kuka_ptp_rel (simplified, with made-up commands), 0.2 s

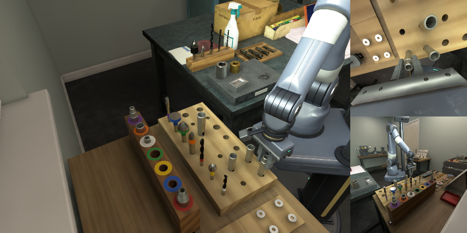R joints -56 15 118 0 46 20, 224 241 897, 1 0 -100, 59 -81 0, 24. Torso joints 460. Base. Camera 387 722 1506, 15 -73 -67, -99 -15 -6

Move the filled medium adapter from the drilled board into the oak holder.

PTP_REL {A1 0.06, A2 -3.81, A3 -2.02, A4 0.04, A5 5.84, A6 -0.12}
GRIP(12.5)
